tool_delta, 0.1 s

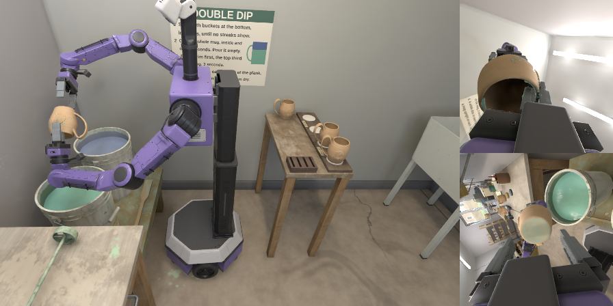R -703 530 1049, 14 57 -81, -9 82 57, 94. L -681 575 908, -10 -80 59, 13 -60 -79, 11. Base. Camera 1629, 3 60 80, 100 -5 0

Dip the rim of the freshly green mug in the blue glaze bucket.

R501500535500500500500 L500501500499500500489 B500500500
